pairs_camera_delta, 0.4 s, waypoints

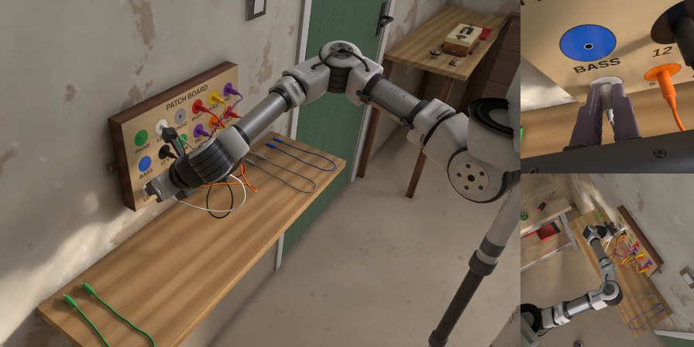R -235 32 952, -65 25 72, 56 -49 67, 12. Base. Camera 1608, 5 -79 -61

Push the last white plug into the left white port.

position x=-3 y=+0 z=+2 rotation rx=+0.1 ry=-0.5 rz=+0.5 grip=-12 | base forward=+0 left=-1 turn_left=+0.0
